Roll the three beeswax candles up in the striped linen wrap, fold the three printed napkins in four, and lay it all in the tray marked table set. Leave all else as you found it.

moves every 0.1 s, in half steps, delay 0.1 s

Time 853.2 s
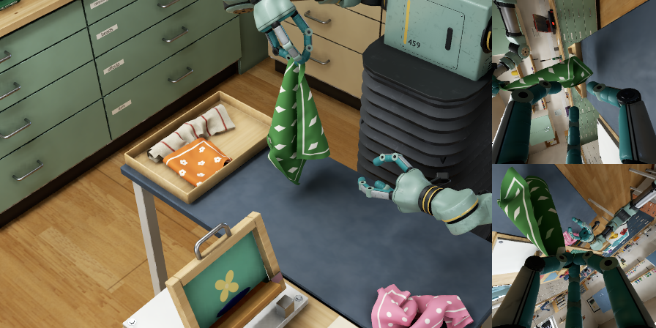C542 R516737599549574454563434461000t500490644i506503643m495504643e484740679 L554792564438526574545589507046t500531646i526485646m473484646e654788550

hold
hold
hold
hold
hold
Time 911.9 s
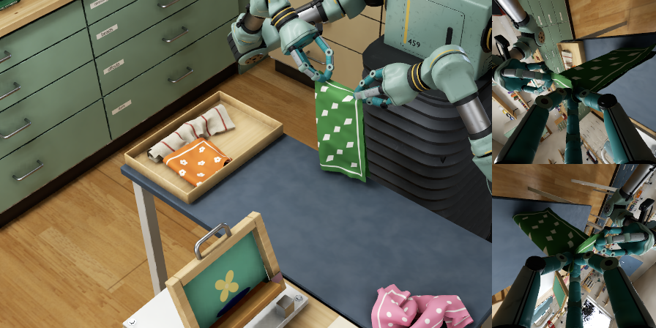C542 R529764620551559437519421442000t500490645i507504643m496504643e485786695 L549763602432558545559580486000t500509648i506495649m496495648e625784552

R457462538506500494500 L457462538506498494500
R456470541 L456470541
R452476545 L453478547
R449480549 L449480549
R447482553 L447482553
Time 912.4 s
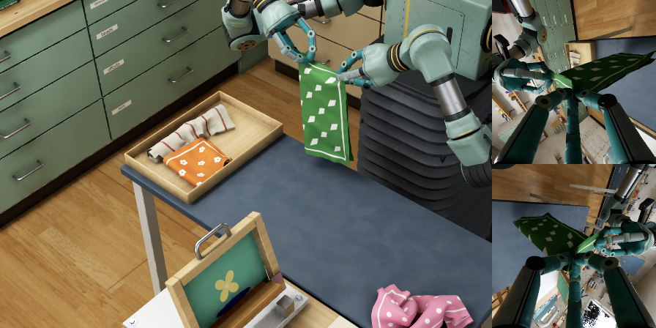C542 R519756627553559439516422439000t500490645i506504643m496504643e482779701 L539756609434559547562578489000t500509648i506495649m496495648e611776555

R445486554 L445484554
R445486554e497486557 L445486554e432490543
R445488554 L446488555e431496548
R450490553 L447490553e433502552
R450492551 L450492551e441498547
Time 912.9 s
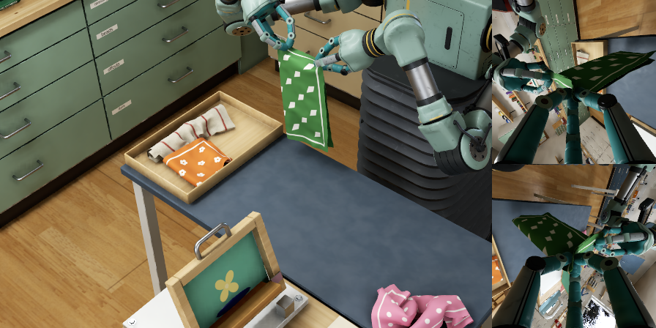C542 R508753638553559439516422439000t500490645i506504643m496504643e481776713 L528753620434559547562578489000t500509648i506495649m496495648e598773562

R452494550 L452494550e446500546
R455496546 L456496548e453496543
R456498545 L456498545e455498543
R458498544 L458498544e456496545
R458498544 L458498544e460500543
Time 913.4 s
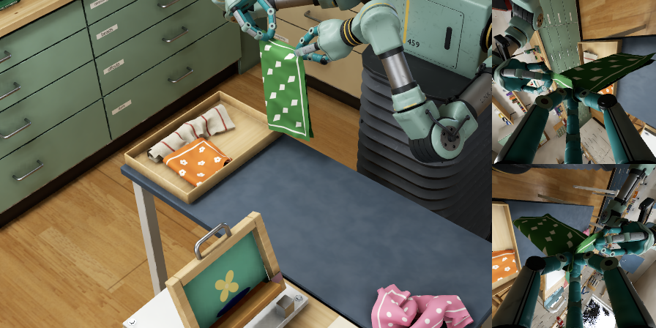C542 R496753649553559439516422439000t500490645i506504643m496504643e482772726 L516753630434559547562578489000t500509648i506495649m496495648e585772572

R458496544 L458498544e461500545
R460496543 L459496541
R459496541 L459496541
R461498540 L461498540
R462498539 L463498541
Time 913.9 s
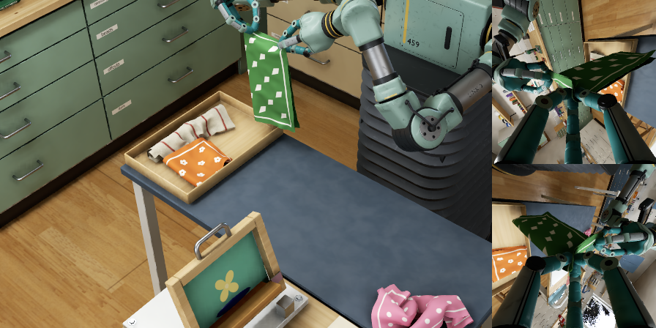C542 R488753656553559439516422439000t500490645i506504643m496504643e483769733 L508753638434559547562578489000t500509648i506495649m496495648e579771579

R462498539 L464498538
R464500538 L464498538
R466498537 L464498538
R469500535 L468500536
R478498526 L478498526
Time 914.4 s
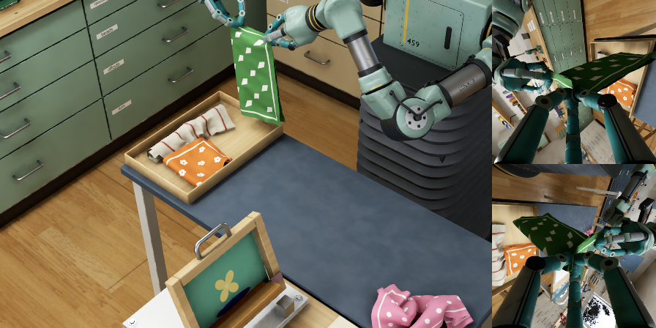C542 R479753664553559439516422439000t500490645i506504643m496504643e484764739 L499753646434559547562578489000t500509648i506495649m496495648e573770586

hold
hold
hold
hold
hold
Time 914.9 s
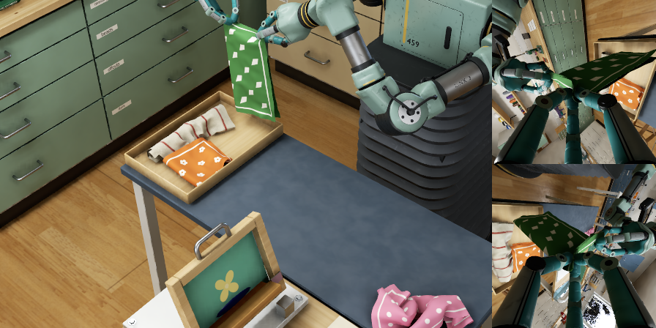C542 R476753667553559439516422439000t500490645i506504643m496504643e485762741 L496753649434559547562578489000t500509648i506495649m496495648e571769589

hold
hold
R506498499 L506498499
hold
hold
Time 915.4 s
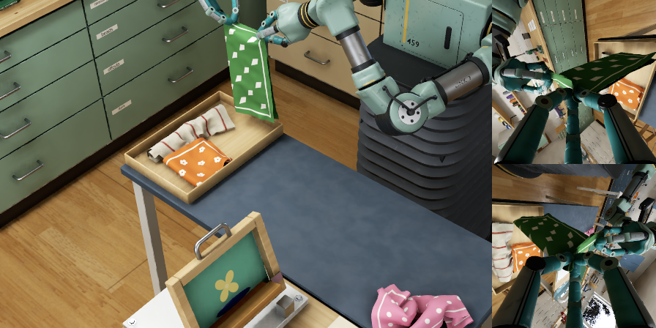C542 R476753667553559439516422439000t500490645i506504643m496504643e485762741 L496753649434559547562578489000t500509648i506495649m496495648e571769589

L504496500
hold
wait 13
R507496501 L504502500
R510496501 L507506501500502500500
R510496501 L509508500
